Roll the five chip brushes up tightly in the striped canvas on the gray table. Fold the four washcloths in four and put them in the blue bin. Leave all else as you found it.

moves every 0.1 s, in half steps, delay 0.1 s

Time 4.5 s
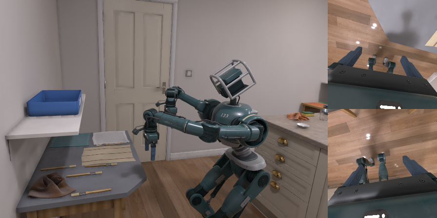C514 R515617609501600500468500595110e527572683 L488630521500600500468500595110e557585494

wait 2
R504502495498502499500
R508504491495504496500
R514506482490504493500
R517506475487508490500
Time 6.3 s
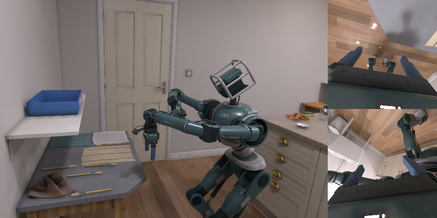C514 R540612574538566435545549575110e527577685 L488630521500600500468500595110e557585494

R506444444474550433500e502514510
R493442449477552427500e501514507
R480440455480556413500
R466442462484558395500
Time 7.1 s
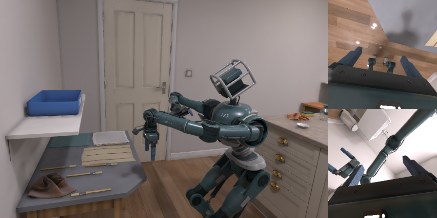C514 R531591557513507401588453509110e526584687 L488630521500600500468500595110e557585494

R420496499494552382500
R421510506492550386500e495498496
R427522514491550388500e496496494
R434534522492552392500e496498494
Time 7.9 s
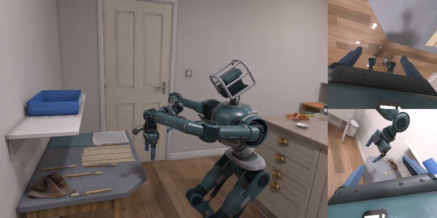C514 R501601564451530418436424511110e524585684 L488630521500600500468500595110e557585494

R488564549494558421500
R498564551496558429500
R506558553499556436500
R514552554500554444500e498494490
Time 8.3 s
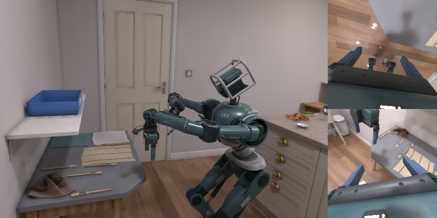C514 R499614575444557440417468546110e524585683 L488630521500600500468500595110e557585494

R519548554502554449500e498488495
R519542552504550456500e497496492
R521536548505546463500e496498494
R524530545507542468500
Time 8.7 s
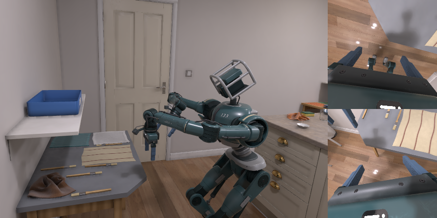C514 R503624586449577462435494575110e523584682 L488630521500600500468500595110e557585494

R523524542507538473500
R521520537507532479500
R519516532505528483500
R516510524506522485500
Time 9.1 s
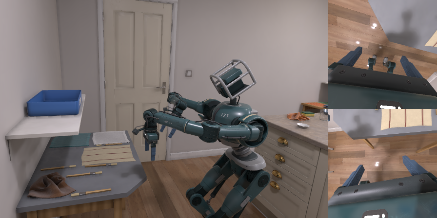C514 R508628594455586477454500589110e523584681 L488630521500600500468500595110e557585494

R511506520505516489500
R509504515505512493500
R505504509
R501502503501502498500
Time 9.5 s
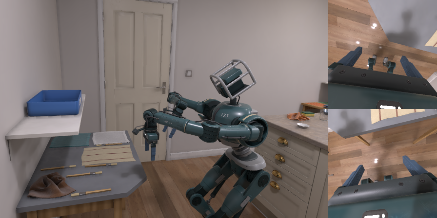C514 R511630598460590486467500594110e522583681 L488630521500600500468500595110e557585494

hold
hold
hold
L524504464497500507500
L547506431495500517500
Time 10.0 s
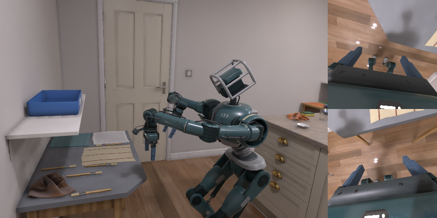C514 R511630599460591486468500595110e522583681 L488630521500600500468500595110e557585494

L557508411493500521500
L556508415493500521500
L557508418494500519500e590506421
L558508416494500519500e595506430
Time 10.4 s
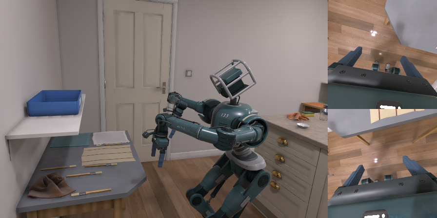C514 R511630599460591486468500595110e522583681 L499632505486599495468500595110e573587474

L558508416492500518500e598508439
L555508417492500518500
L555508417494500519500
L558506416493500521500
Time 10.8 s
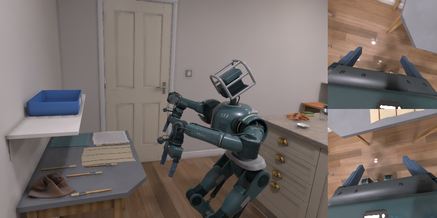C514 R511630599460591486468500595110e522583681 L511633487472595490468500595110e594589461

L558506416493500521500
L558506416492500518500
L558508416492500518500
L553506422494500519500
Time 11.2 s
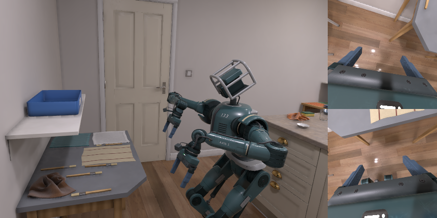C514 R511630599460591486468500595110e522583681 L524635470457589486468500595110e617593454

L534504451
L512500483498500504500
R500500500
hold
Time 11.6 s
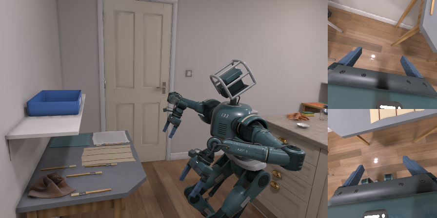C514 R511630599460591486468500595110e523583681 L531636459449585483468500595110e632595454

hold
B503498500
B508494500
B514488500
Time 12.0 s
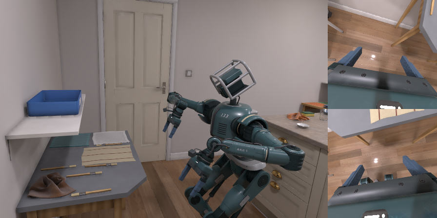C514 R511630599460591486468500595110e522583681 L531636459449585483468500595110e631595455

B519484500
B524480500
B529476501
B534472501
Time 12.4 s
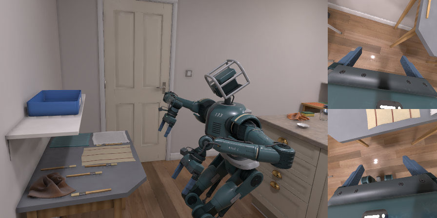C514 R502630602460591486468500595110e513583684 L522636463449585483468500595110e622595458

B537469501
B540467500
B542465500
B544463501
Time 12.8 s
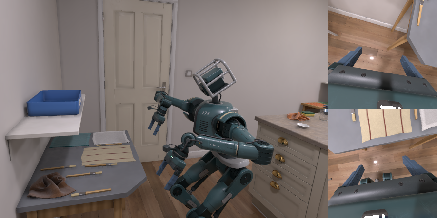C514 R483630609460591486468500595110e494583691 L503636470450585483468500595110e604595465

B546462501
B546462501
B546463500
B544463500
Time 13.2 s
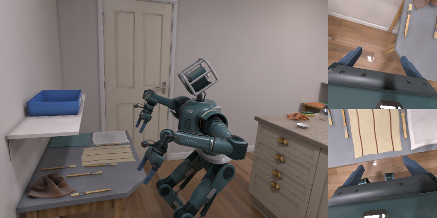C514 R459630618460591486467500595110e470583700 L479636478450585483468500595110e580595474

B543464501
L500500500 B540466501
B537470501
B533473500
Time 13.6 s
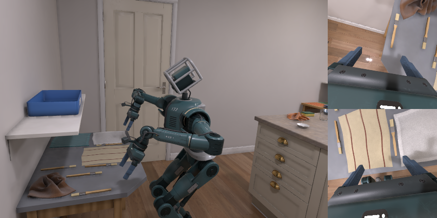C514 R436630626461591486467500594110e447583709 L457636487450585483467500595110e558595483

B529476500
B525479500
B520483500
B514488500
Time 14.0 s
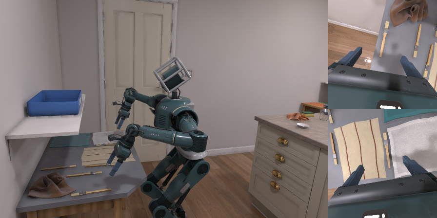C514 R421630632461591486467500594110e432583714 L442636493450585483467500595110e542595489

B509493500
hold
hold
hold
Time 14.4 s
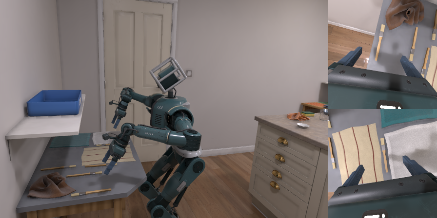C514 R415630634461591486467500594110e426583716 L436636495450585483467500595110e537595491

hold
hold
R483528495503502493481 L478522491502500496484
R467556490504502486462 L458546480504500491467
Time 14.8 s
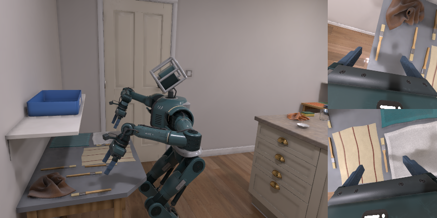C514 R416630634460591486467500594110e427583716 L437636494450585483467500595110e537595491

R457572488505502483500 L447558475504500486500
R459570489504502484460 L448554478503500488460
R461568490504502484464 L448552478504500491500
R461566490504504484460 L449554476504500491462
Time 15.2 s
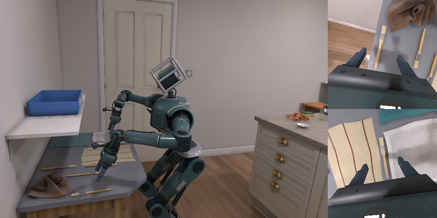C514 R408643632471595490469500595080e424589713 L427646490457589485467500595082e524596490

R461566490505504483463e486522472 L449554476505500489500
R463562491506502485500e486520472 L453550478502500490500
R477540492504500491500e491514481 L471530487501500494500
R493514497e497506492 L491510496
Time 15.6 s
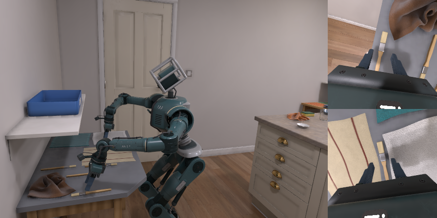C514 R401656630481598494471500596048e421595707 L417656485463592488468500595051e510600493

Re500498500
hold
hold
hold
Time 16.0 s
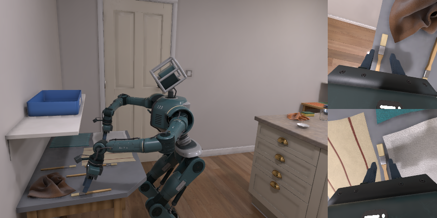C514 R399660630484599495471500596034e420595706 L415659484465593488468500595044e508600493

R498510499500500500497 L494510498500500500495
R498522499 L489522495500500500490
R498528499500500500496 L487528495
R498526499 L489526495
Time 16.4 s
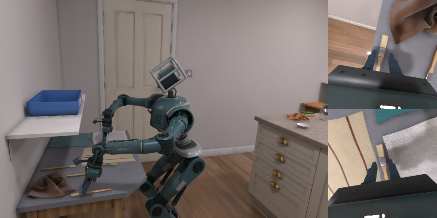C514 R398663630484599495471500596028e420596706 L413662483465593488468500595034e507601494

R498518499 L494518498
R500510500 L498510499
R500506500 L499508502
R500506500 L499510502
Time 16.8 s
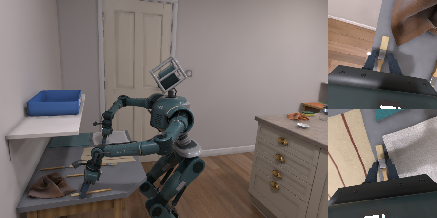C514 R398666630484599495471500596027e420598706 L412665483464593487468500595034e505603494

hold
hold
R500502500 L500504500501500498496
R500500500500500500495 L500500500
L499498502500500500495
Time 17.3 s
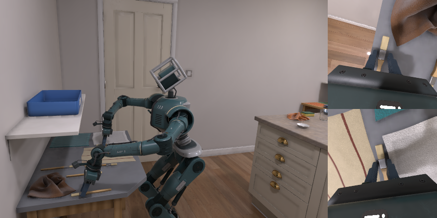C514 R398666630483598495471500596027e420598705 L412665483465593488467500595030e505603494

R500500500498500499495
L500498500500500500495
R500500500500500500495
L500500500500500500495
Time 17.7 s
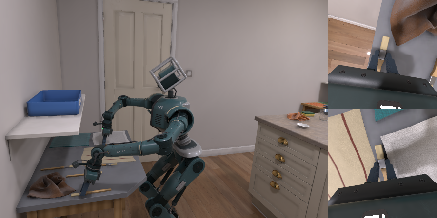C514 R398666630484599495471500596019e420598706 L412664483465593488467500595021e505603494

hold
hold
hold
L500500500500500500495
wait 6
R499484497 L504486500
R499466497 L510472502
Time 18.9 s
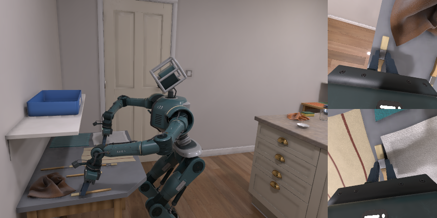C514 R398666630483598495471500596019e420598706 L412664483465593488468500595019e505602494

R500456496 L514464504
R500460496500498500500 L513466505e518482494
R500472485500488500500 L514472508500508500500e518486494
R500486474500478500500 L517482512500516500500e520488493
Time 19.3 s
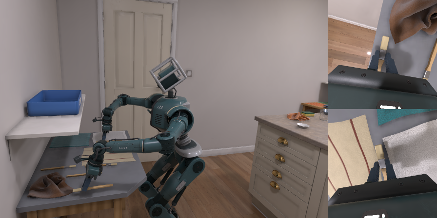C514 R398658629483598495470500595019e420595706 L415658484464593488468500595019e508600493

R501492468500472500500e490492476 L516488513500518500500e522496494
R499492467500472500500 L516486513500520500500e519498495
R501492466500470500500 L518486514501520498500e521496496
R501494468500470500500 L518486514501520498500e521496496
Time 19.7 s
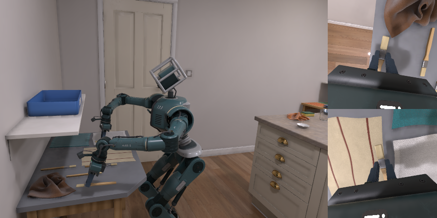C514 R398655623485599492453500588019e418594701 L418654487463593492480500598019e513598492

R501492468499472502500 L517486516500520500500e517496496
R501492468499472502500 L518486514500520500500
R501492468500470500500 L519486512502518501500
R501492468500470500500 L518488514502518501500
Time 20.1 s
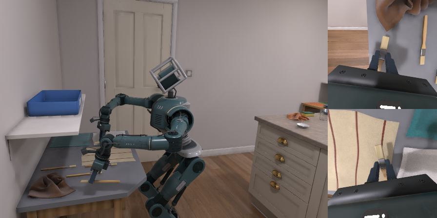C514 R398654616487598489435500576019e417593696 L422651490463593498495500600019e517597491

R501492468500472500500 L518488514500520500500
R501494466499472502500 L516488513500520500500
R500498463499470502500 L514490513500520500500
R502502460500470500500 L511496511500520500500
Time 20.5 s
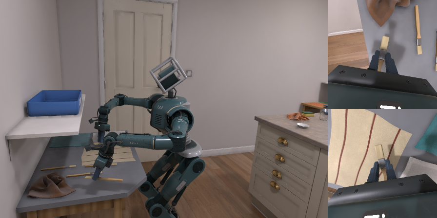C514 R398652608490598486420500560019e415593691 L426649493462593503509500600019e521597491

R502506460500470500500 L509498510501520498500
R500506459500470500500 L509498508501518498500
R500504459499468502500 L509498508500518500500
R500504459499468502500 L509500508500520500500
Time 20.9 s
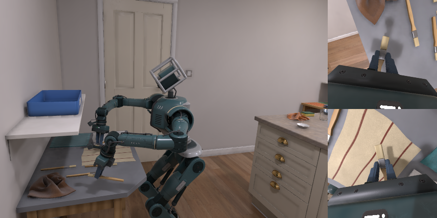C514 R398653600493599484409500541019e414595683 L428648495464593509523500597019e522597490

R500506459500470500500e498502460 L509500510500520500500
R500506459500470500500e499502461 L509498510500520500500
R502506460499470502500e500502459 L509498508500520500500
R502506460500468500500 L509498508500518500500
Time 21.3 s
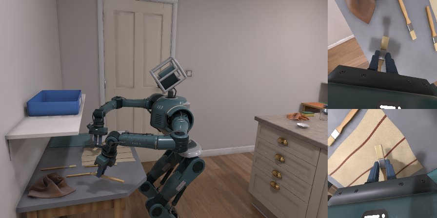C514 R398654591497598483402500518019e414595674 L430647497465593514537500593019e523597490

R500506459500468500500 L509496508500518500500
R501508461499470502500 L509498510500518500500
R501512472499472502500 L505498504500512500500
R503518484500472500500 L501500503
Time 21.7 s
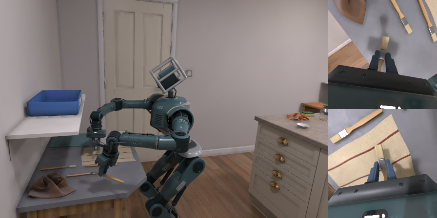C514 R399656582501598483400500495019e415597665 L432647499467593518550500587019e524597490

R503524488500470500500
R503522488499472502500
R501512492499484502500
hold
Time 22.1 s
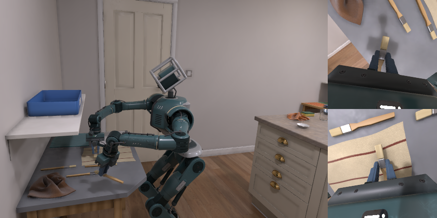C514 R399660579504598483403500476019e416600661 L432647499468593519551500586019e524597490

hold
R500514500501500498500
R500526500
R500526500
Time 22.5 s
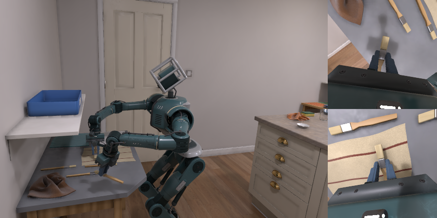C514 R399662579505598483404500472019e416601661 L432647499468593519551500586019e524597490

R500514500499500502510
R500506500500500500509
R500502500500500500500
hold
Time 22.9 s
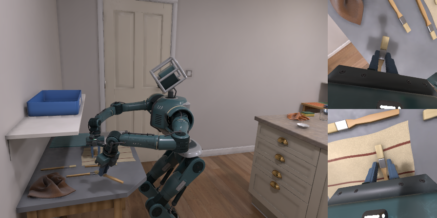C514 R399665579505598483404500472028e416603660 L432647499468593519551500586019e524597490

hold
hold
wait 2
R500486500
R500472500500500500503
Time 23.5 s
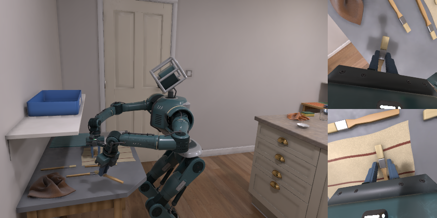C514 R400665579505598483404500471028e416603660 L432647499468593519551500586019e524597490

R500466500e498476504
R503468499500502500500
R510478491500514500500
R520490484500526500500
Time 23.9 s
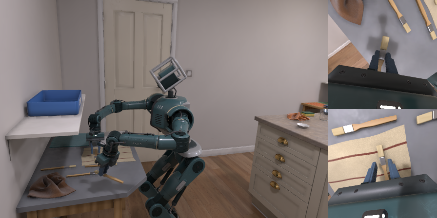C514 R400658578505598483404500473031e416599661 L432647499468593519551500586019e524597490

R524494480498532499500
R524494480498534499500
R524494480498532499503
R522494479498532499500
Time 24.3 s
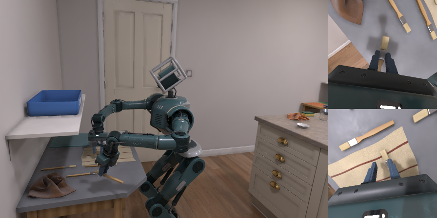C514 R405657574500598482400500497031e416598659 L432647499468593519551500586019e524597490

R522494479498534499500
R524494480498534499500e503486482
R526494480498532499500
R523494482498532499500
